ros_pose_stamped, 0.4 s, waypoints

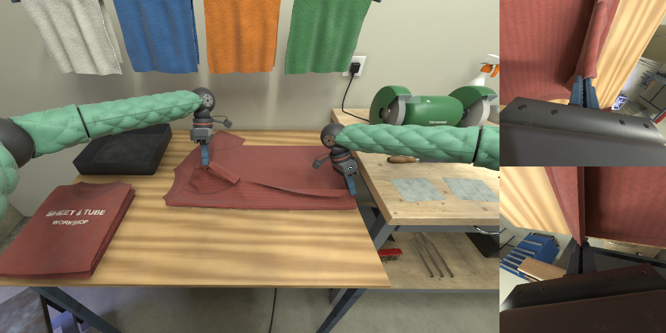R 696 -359 834, -42 -38 -82, 89 1 -46, 4. L 770 158 905, -46 -1 -89, -89 -1 46, 3. Base. Head 0 41. Camera 149 -1 1433, 75 0 -66, 0 -100 0
right_pose: {position: {x: 0.6956, y: -0.3593, z: 0.8342}, orientation: {x: -0.639, y: -0.710, z: 0.295, w: 0.029}}
right_gripper: {position: 0.0036}
left_pose: {position: {x: 0.7699, y: 0.1581, z: 0.9055}, orientation: {x: 0.691, y: -0.684, z: -0.165, w: 0.168}}
left_gripper: {position: 0.0033}
base: {forward: 0.0000, left: 0.0000, turn_left: 0.000}
head: {pan: 0.002, tilt: 0.716}

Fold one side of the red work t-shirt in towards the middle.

right_pose: {position: {x: 0.7064, y: -0.3592, z: 0.8246}, orientation: {x: -0.628, y: -0.709, z: 0.316, w: 0.055}}
right_gripper: {position: 0.0005}
left_pose: {position: {x: 0.8024, y: 0.1586, z: 0.8639}, orientation: {x: 0.690, y: -0.684, z: -0.167, w: 0.168}}
left_gripper: {position: 0.0000}
base: {forward: -0.0001, left: 0.0000, turn_left: 0.000}
head: {pan: 0.005, tilt: 0.717}
